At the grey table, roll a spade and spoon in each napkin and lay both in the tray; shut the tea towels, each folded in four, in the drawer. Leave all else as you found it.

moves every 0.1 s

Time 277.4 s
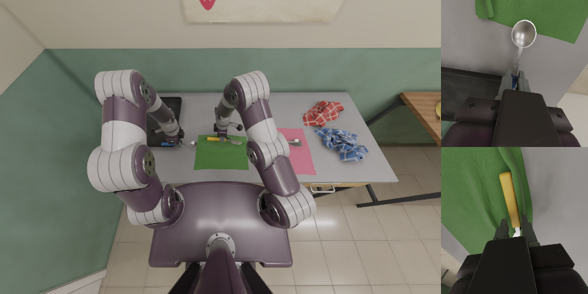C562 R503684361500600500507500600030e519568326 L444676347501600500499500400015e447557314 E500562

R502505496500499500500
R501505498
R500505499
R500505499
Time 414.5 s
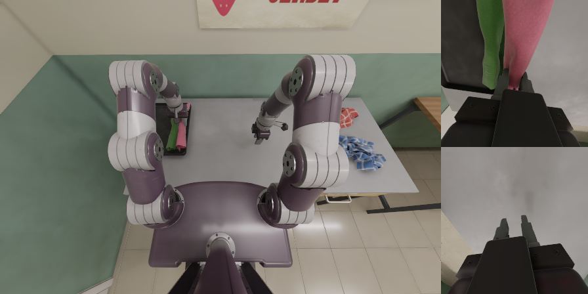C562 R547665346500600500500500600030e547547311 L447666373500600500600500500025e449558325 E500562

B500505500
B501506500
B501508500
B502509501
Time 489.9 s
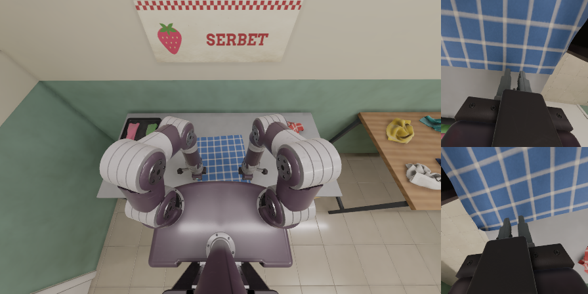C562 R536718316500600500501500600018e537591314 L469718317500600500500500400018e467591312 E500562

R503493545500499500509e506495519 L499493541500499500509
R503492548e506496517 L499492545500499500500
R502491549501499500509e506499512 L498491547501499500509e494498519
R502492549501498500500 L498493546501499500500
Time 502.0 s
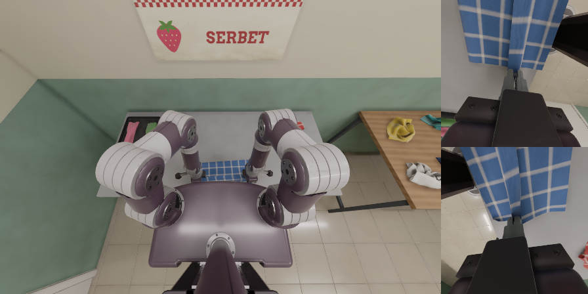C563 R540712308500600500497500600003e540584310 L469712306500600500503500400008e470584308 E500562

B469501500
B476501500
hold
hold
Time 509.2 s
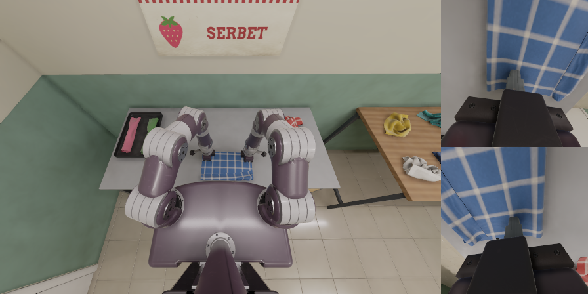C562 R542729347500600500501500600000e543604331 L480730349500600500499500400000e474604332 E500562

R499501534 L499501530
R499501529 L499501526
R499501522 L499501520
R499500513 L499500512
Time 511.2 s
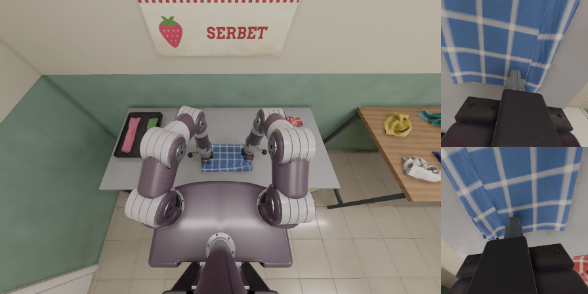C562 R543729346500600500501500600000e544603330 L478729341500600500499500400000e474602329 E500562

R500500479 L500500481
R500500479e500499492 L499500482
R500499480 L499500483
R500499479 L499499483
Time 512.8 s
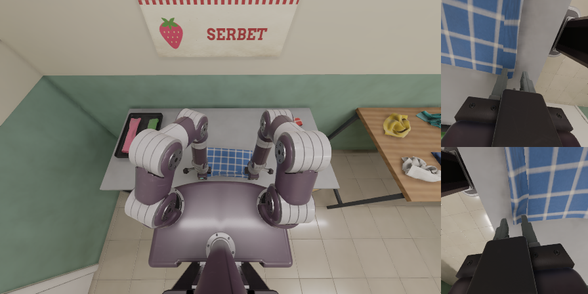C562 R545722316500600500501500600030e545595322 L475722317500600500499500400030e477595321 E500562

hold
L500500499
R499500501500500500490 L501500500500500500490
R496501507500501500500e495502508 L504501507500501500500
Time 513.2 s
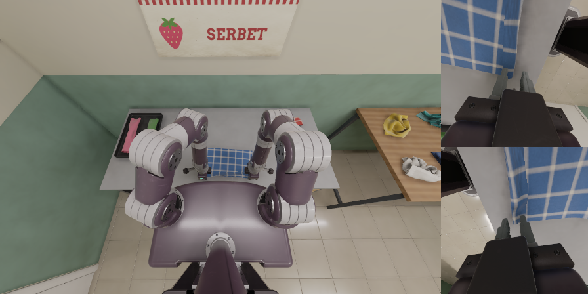C562 R545722316500600499501501600020e545595322 L475723317500600500499500400025e477595321 E500562

R492502515499502500490e496502507 L508502515499502500485e506502513
R489503521499502500500e490503507 L511503521499502500500
R488505524499502500490 L512505523498502500490
R490505519498503500500 L511505520499503500500
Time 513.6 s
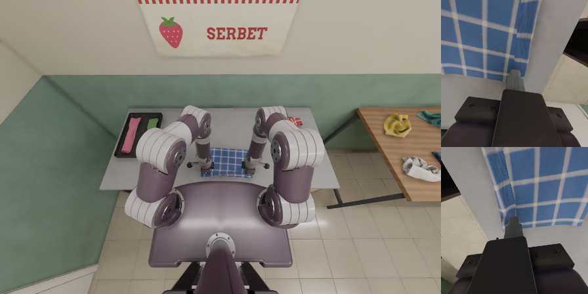C562 R541723324500600498504502600000e541596326 L479723324500600498496498400000e479596325 E500562

R493505513 L507506513499502500500
R496507506500501500500 L504507506
R499508501 L501508501
R500509500 L500509500
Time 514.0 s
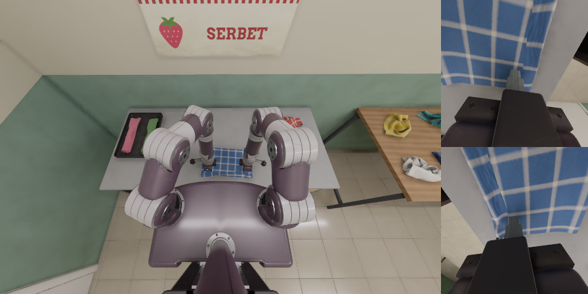C562 R539727328500600496506504600000e539600327 L482727329499600496494496400000e481600328 E500562

R500509499 L499509499
R500507499 L500507499
R500505499500500500515 L500505498500501500515
R499502496 L500502496
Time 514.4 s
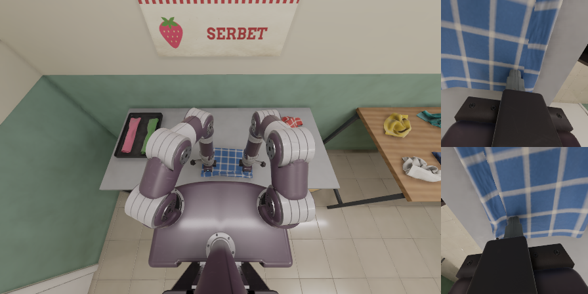C562 R539730329500600496506504600012e540603328 L482730329499600496494496400012e481603328 E500562

R499501493500500500517 L499502493500500500518
R500501491 L499502491
R500502491500500500515 L499502491500500500514
R499501488 L498502489
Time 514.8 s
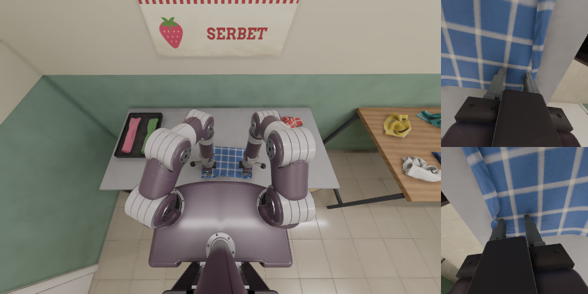C562 R539730326500600497506503600044e539603327 L482730326499600497494497400044e481603327 E500562

R499501489499500500515 L498502489499500500515
R500501489 L498501488
R500502490499500500514 L498502489499500500514
R500501489 L498501489
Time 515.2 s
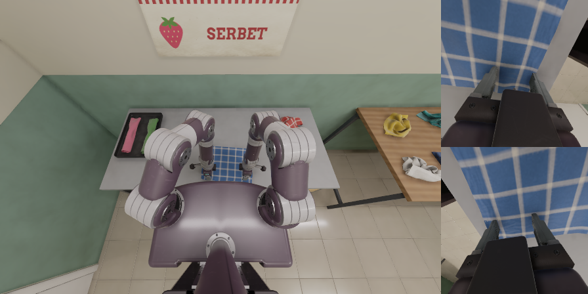C562 R539730322500600497506503600074e538603326 L482730323500600497494497400073e482603326 E500562

R499501490499500500507 L499501489499500500508
R499501490 L499501490
R500501491499500500508 L499501492499500500507
R500501492 L498501493
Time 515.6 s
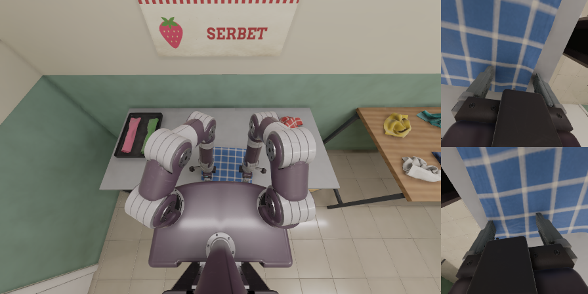C562 R538730319500600498507502600089e538603326 L482730320500600498494498400088e483603324 E500562

R500500494498500500497 L499500494
R500493494 L499494494
R500486494 L499486495
R500481496 L500480496
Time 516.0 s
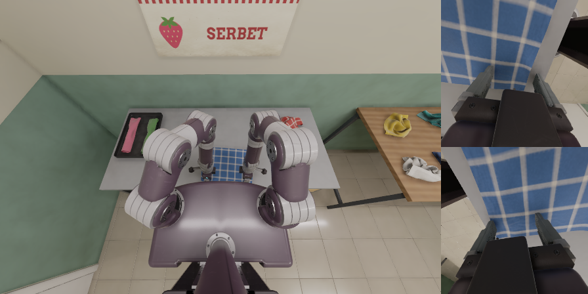C562 R538727317500600496507504600086e538600325 L481727318500600497494497400088e483600323 E500562

R499480497 L500480496
R499486498 L499487497
R500495499500500500503
hold
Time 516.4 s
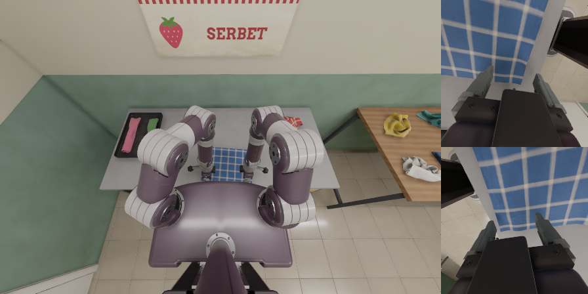C562 R538721317500600496507504600089e538594324 L481722317500600497494497400088e483594323 E500562

hold
hold
hold
hold
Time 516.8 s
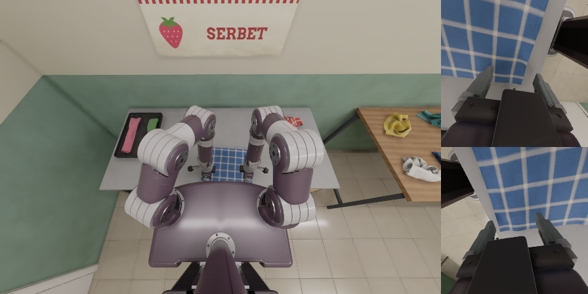C562 R538721317500600496507504600089e538594324 L481722317500600497494497400088e483594323 E500562

R501501496501500500485e500500501 L498501498500500500486e497502497
R503503493501501500471 L495503498501501500472
R505505490501501500500 L493505497
R505506489501501500486 L493505497501501500486
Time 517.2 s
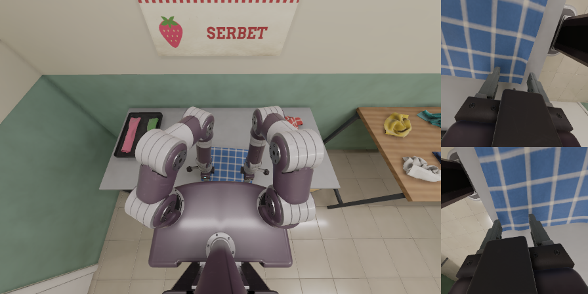C562 R540722314500600497507503600060e539595324 L479722316500600497493497400060e482595322 E500562

R506507487501501500500 L492506496501501500500
R506506487501501500486 L492506496502501500486
R505505490502501500500 L493506497
R504503492 L494504497501501500500
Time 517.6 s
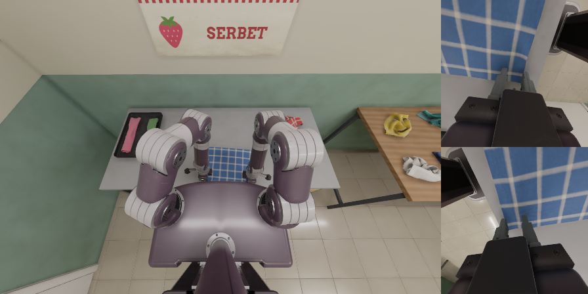C562 R542725310499600499509501600032e541599324 L476725315500600499491499400032e479598323 E500562

R502502495
hold
hold
hold
R499501499 L500502499
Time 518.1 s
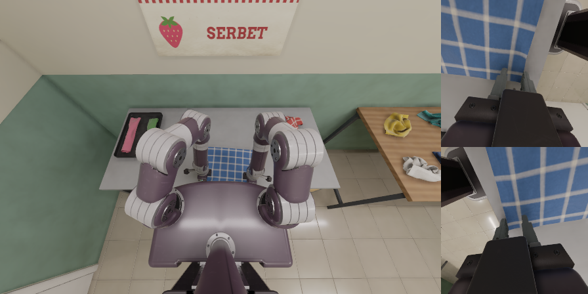C562 R543726308500600500509500600032e542600323 L475726315500600500491500400032e479599323 E500562

R499504498 L500505499
R500507498 L499507499
R500508499 L499507499
R500506499 L500506499
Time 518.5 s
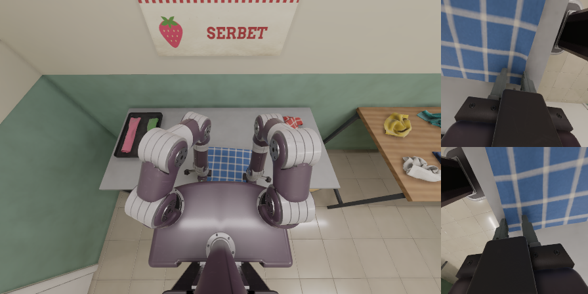C562 R543729308500600499509501600032e542603324 L475729315500600500491500400032e479602323 E500562

R500505499 L500505499
L500503499
hold
hold
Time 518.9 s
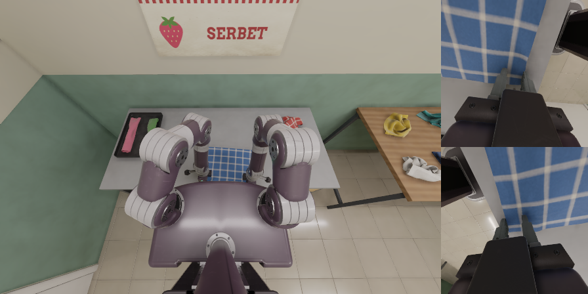C562 R543729309500600500509500600032e542604324 L476730315500600500491500400032e479603324 E500562

hold
hold
R500503500500500500494 L500503500499500500493
R500500500 L500499500500500500500
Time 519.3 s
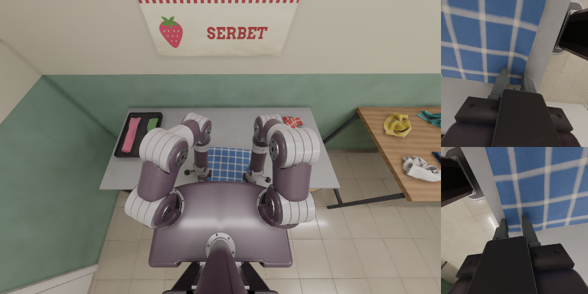C562 R543729308500600500509500600027e542604324 L476730316500600501491501400026e479603324 E500562

hold
R500500500
hold
hold
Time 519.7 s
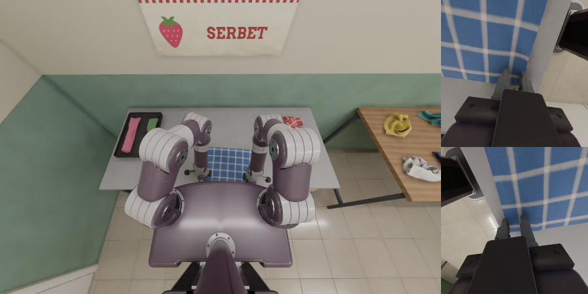C562 R543729308500600500509500600026e542604324 L475729315500600501491501400025e479603323 E500562

hold
R500500500500500500495 L500500500500500500495
R500501501500500500490 L500501501500500500490
R500501502 L500501501
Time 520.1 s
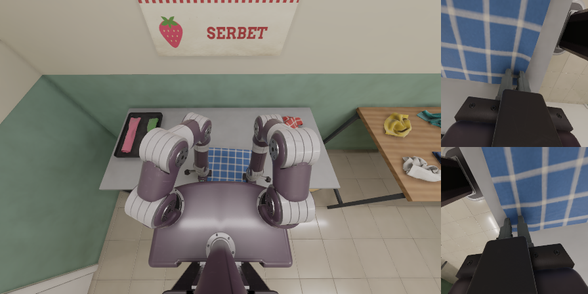C562 R543729309500600499509501600016e542604324 L476730316500600501491501400015e479603323 E500562

R500501502500500500493 L500500502500500500494
R500501503
R500501503501500500497 L500500502500500500497
R500501503 L500500502
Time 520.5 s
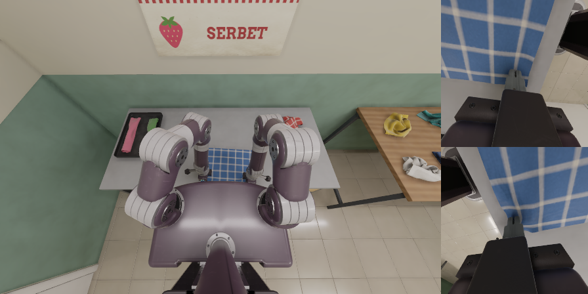C562 R543729310500600500509500600002e542604324 L476729317499600501491501400001e479603324 E500562

R500501502 L500501502
R500501503 L500500502
R500501503 L500500502
R500501502500500500500
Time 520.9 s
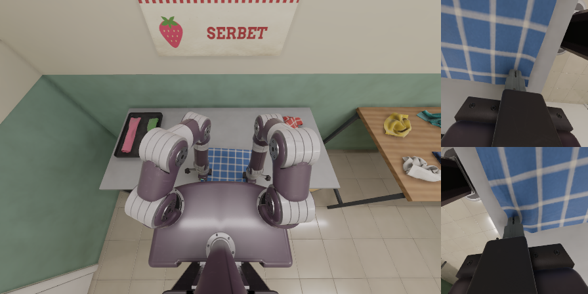C562 R543729311500600500509500600002e542604325 L476730318499600501491500400001e479603324 E500562

hold
hold
hold
R500497503 L500497503
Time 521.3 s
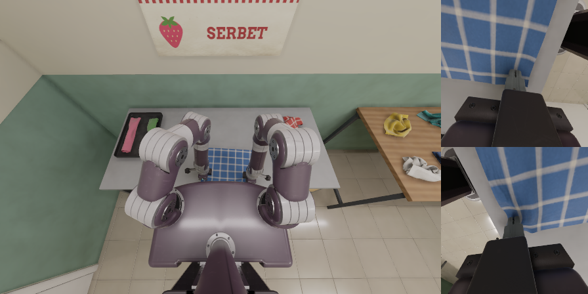C562 R543729311500600499509501600001e542604325 L476729318499600500491500400001e479603324 E500562

R501492506 L501492506
R501489508500500500495 L501488507
R500487508 L500487507500500500495
R500488507 L500488507
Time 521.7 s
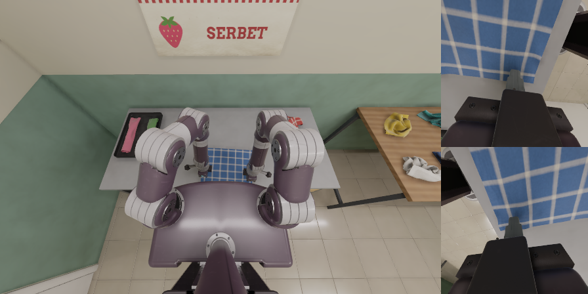C562 R543725314500600500509500600000e543599324 L476724321500600501491501400000e478598324 E500562

R500490506 L500491505
R500494503 L500495503
L500498501
hold
hold
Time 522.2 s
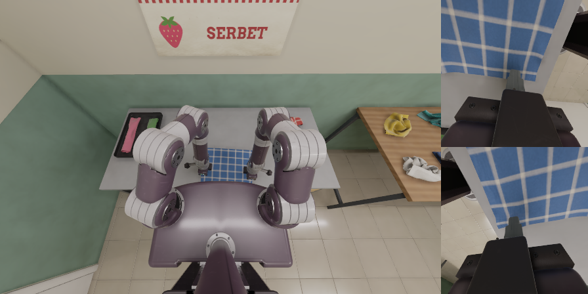C562 R543723316500600500509500600000e543596324 L476723323500600501491500400000e477595324 E500562

hold
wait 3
R501501493501501500514 L498501493501499500514
R501502488502501500527 L497503486501498500527
R501504485502501500500 L496504481501498499500
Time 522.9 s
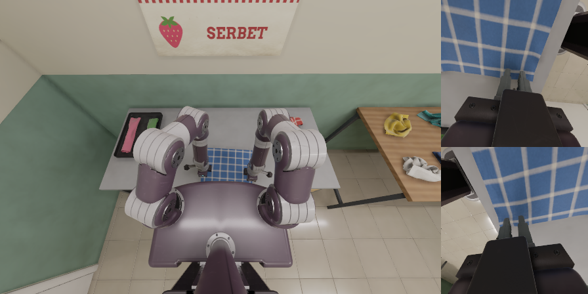C562 R544723313500600501510499600027e543597324 L476724320499600501492501400027e478596323 E500562

R502505483502501500514 L495504479501498499514
R501505486502501500500 L496505482501498500500
R501505490 L497505487501499500500
R500506495501501500500 L498506492501499500500
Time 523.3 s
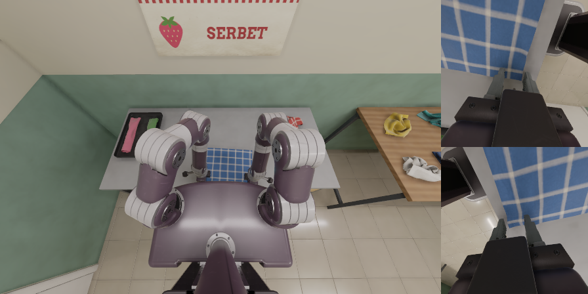C562 R544726308500600503511497599041e544601323 L474726313500600503495503400041e479600322 E500562

R500506497 L500506498
R500506498 L500506499
R500506500 L500506499
R499505499 L499505499
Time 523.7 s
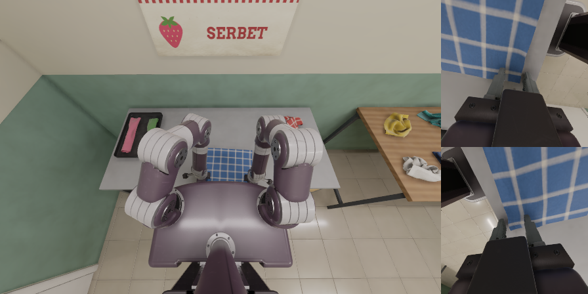C562 R544729307500600503512497599041e544604323 L474729312500600503496503400041e479603322 E500562

R499503499 L500503500
hold
hold
R500502501500500500494 L500501500500500500494
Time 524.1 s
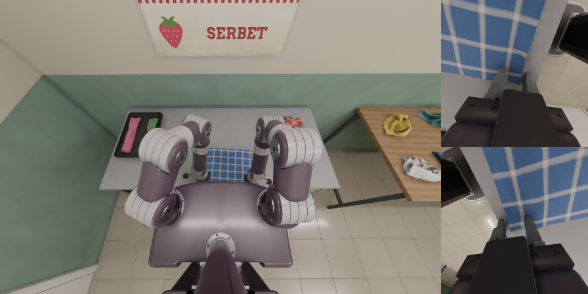C562 R544730307500600503512497599041e543605323 L474730312500600504496504400041e479604322 E500562

R500502502500500500488 L500501502500500500488
R500501504 L499501502
R500501503501500500493 L500501502499500500493
R500501503 L500501503
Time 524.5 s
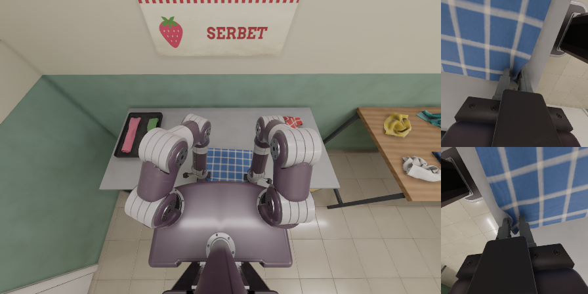C562 R544730309500600504512496599022e543605324 L474730314500600503496503400022e479604323 E500562

R500501502500499500496 L500501503500500500494
R501501503 L500501503
R501502503500500501493 L500501502500500500495
R500502503 L500502503
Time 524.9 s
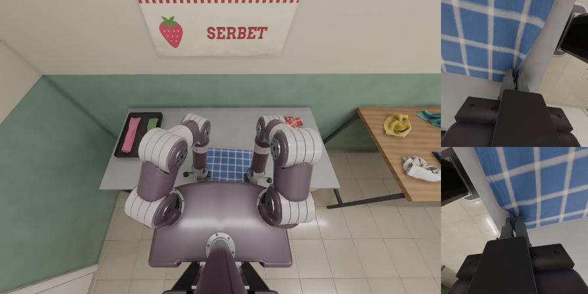C562 R545730310500600504512496599011e544604324 L474730315500600504496504400011e479603323 E500562

R500502503500500500497 L500502502500500500496
R500502503 L500501503
R500502503500500500495 L500501503499500500495
R500502504 L500502503
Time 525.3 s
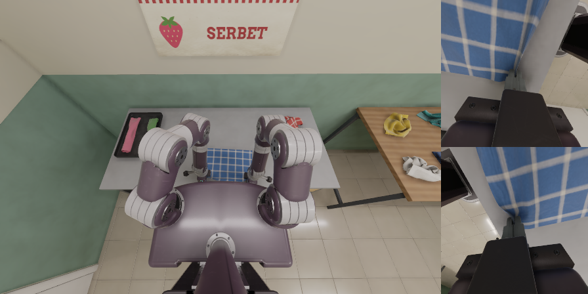C562 R545730311500600504512496599005e544604324 L474730316500600504496504400003e478603324 E500562

R500502503 L500502502
L500502502
R500502501
hold
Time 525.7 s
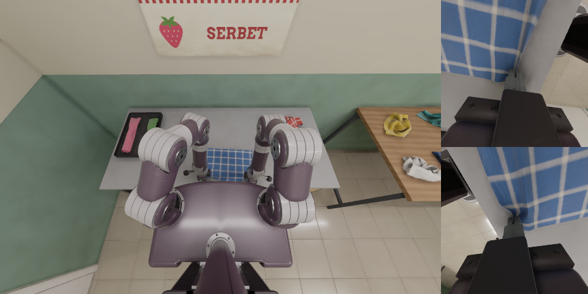C562 R545729312500600504512496599002e544604324 L474730317500600503496503400003e478603324 E500562

hold
hold
hold
hold
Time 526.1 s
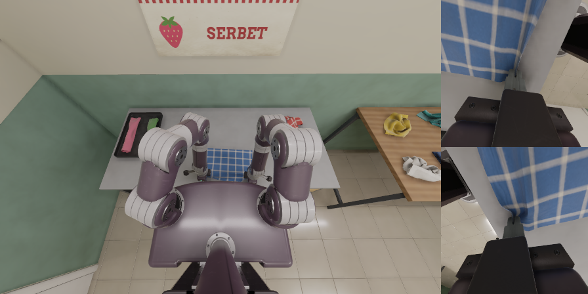C562 R545729312500600504512496599002e544604324 L474730317500600503496503400003e478603324 E500562

hold
hold
hold
hold
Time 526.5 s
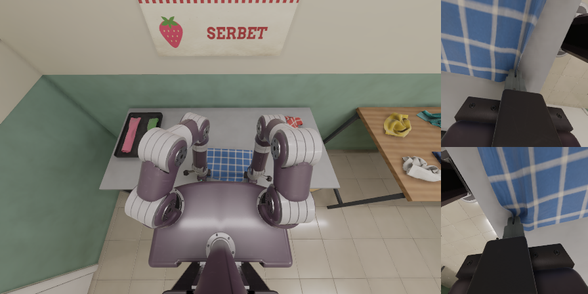C562 R545729312500600504512496599002e544604324 L474730317500600503496503400003e478603324 E500562

hold
hold
hold
hold
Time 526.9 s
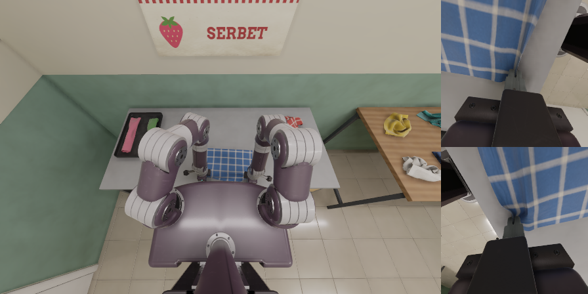C562 R545729312500600504512496599002e544604324 L474730317500600503496503400003e478603324 E500562

hold
hold
hold
hold
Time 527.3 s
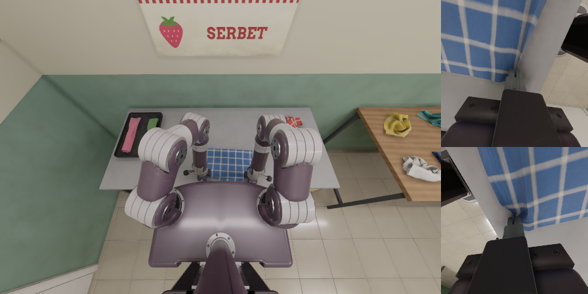C562 R545729312500600504512496599002e544604324 L474730317500600503496503400003e478603324 E500562

hold
hold
hold
hold
hold
